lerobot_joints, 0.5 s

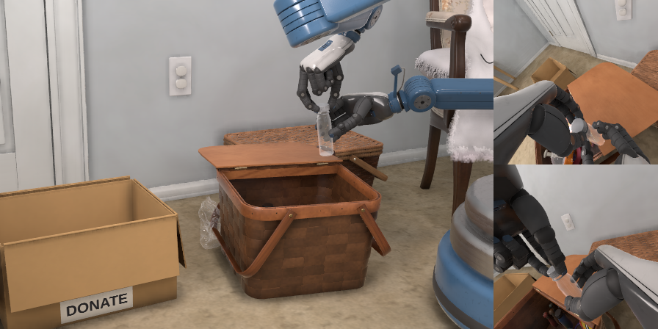R joints 25 12 -65 88 3 -25 95, 627 273 350, -2 84 -54, 100 3 2, 32, tips 22 40 176, 30 95 178, 6 93 178, -17 89 173, -39 92 155. L joints 48 48 -68 113 38 -109 129, 632 297 426, -2 -14 -99, -30 -94 14, 27, tips 21 -40 176, 34 -88 177, 8 -89 178, -15 -61 79, -31 -60 72. Torso joints 20. Camera -818 1391 807, 82 -48 -30, -50 -87 3
{"right_j1.pos": 25.3, "right_j2.pos": 11.9, "right_j3.pos": -64.6, "right_j4.pos": 87.6, "right_j5.pos": 3.1, "right_j6.pos": -25.4, "right_j7.pos": 95.1, "right_grip.pos": 24, "right_thumb_x.pos": 22.1, "right_thumb_y.pos": 40.1, "right_thumb_z.pos": 176.1, "right_index_x.pos": 29.6, "right_index_y.pos": 95.0, "right_index_z.pos": 178.0, "right_middle_x.pos": 6.0, "right_middle_y.pos": 92.7, "right_middle_z.pos": 177.5, "right_ring_x.pos": -17.5, "right_ring_y.pos": 89.3, "right_ring_z.pos": 172.7, "right_little_x.pos": -38.7, "right_little_y.pos": 92.4, "right_little_z.pos": 155.1, "left_j1.pos": 48.3, "left_j2.pos": 47.6, "left_j3.pos": -68.1, "left_j4.pos": 112.9, "left_j5.pos": 38.1, "left_j6.pos": -108.7, "left_j7.pos": 128.9, "left_grip.pos": 20, "left_thumb_x.pos": 21.2, "left_thumb_y.pos": -40.5, "left_thumb_z.pos": 176.0, "left_index_x.pos": 34.0, "left_index_y.pos": -88.5, "left_index_z.pos": 177.2, "left_middle_x.pos": 7.7, "left_middle_y.pos": -88.7, "left_middle_z.pos": 177.5, "left_ring_x.pos": -14.7, "left_ring_y.pos": -60.6, "left_ring_z.pos": 79.4, "left_little_x.pos": -31.4, "left_little_y.pos": -59.8, "left_little_z.pos": 72.0, "t1.pos": 20.2}

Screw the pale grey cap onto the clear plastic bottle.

{"right_j1.pos": 25.3, "right_j2.pos": 12.0, "right_j3.pos": -64.5, "right_j4.pos": 87.9, "right_j5.pos": 3.2, "right_j6.pos": -25.4, "right_j7.pos": 95.2, "right_grip.pos": 13, "right_thumb_x.pos": 25.5, "right_thumb_y.pos": 71.5, "right_thumb_z.pos": 166.0, "right_index_x.pos": 28.9, "right_index_y.pos": 74.6, "right_index_z.pos": 171.9, "right_middle_x.pos": 6.6, "right_middle_y.pos": 80.0, "right_middle_z.pos": 172.8, "right_ring_x.pos": -17.5, "right_ring_y.pos": 89.8, "right_ring_z.pos": 172.7, "right_little_x.pos": -38.7, "right_little_y.pos": 92.3, "right_little_z.pos": 155.1, "left_j1.pos": 48.4, "left_j2.pos": 60.9, "left_j3.pos": -74.4, "left_j4.pos": 121.0, "left_j5.pos": 29.2, "left_j6.pos": -75.6, "left_j7.pos": 95.4, "left_grip.pos": 9, "left_thumb_x.pos": 23.6, "left_thumb_y.pos": -74.3, "left_thumb_z.pos": 164.1, "left_index_x.pos": 30.9, "left_index_y.pos": -73.1, "left_index_z.pos": 171.9, "left_middle_x.pos": 7.5, "left_middle_y.pos": -69.3, "left_middle_z.pos": 168.9, "left_ring_x.pos": -14.2, "left_ring_y.pos": -60.3, "left_ring_z.pos": 79.2, "left_little_x.pos": -30.7, "left_little_y.pos": -59.7, "left_little_z.pos": 71.8, "t1.pos": 19.3}
